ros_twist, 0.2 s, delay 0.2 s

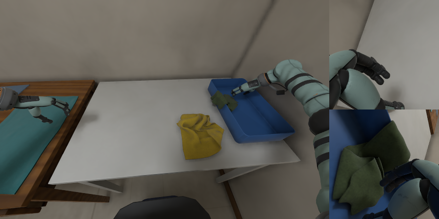R 626 -495 81, 38 -15 -91, 9 99 -13, 49, tips 13 9 105, 17 71 106, 3 70 105. L 474 361 154, -1 -1 -100, -64 77 0, 41, tips 13 -12 105, 18 -66 106, 3 -66 105. Base. Head -6 37. Camera 186 -9 494, 65 -8 -76, -10 -100 2

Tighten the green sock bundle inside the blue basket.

right_twist: {linear: {x: 0.006, y: 0.053, z: -0.043}, angular: {x: 0.32, y: -0.22, z: 0.03}}
right_gripper: {position: 0.039}
right_thumb: {thumb_x: 0.000, thumb_y: 0.027, thumb_z: -0.005}
right_index: {index_x: 0.000, index_y: -0.007, index_z: -0.005}
right_middle: {middle_x: 0.000, middle_y: -0.013, middle_z: -0.005}
left_twist: {linear: {x: 0.000, y: 0.000, z: 0.000}, angular: {x: 0.00, y: 0.00, z: 0.00}}
left_gripper: {position: 0.041}
left_thumb: {thumb_x: 0.000, thumb_y: 0.000, thumb_z: 0.000}
left_index: {index_x: 0.000, index_y: 0.000, index_z: 0.000}
left_middle: {middle_x: 0.000, middle_y: 0.000, middle_z: 0.000}
cmd_vel: {linear: {x: 0.000, y: 0.000}, angular: {z: 0.00}}
head: {pan: 0.00, tilt: 0.00}
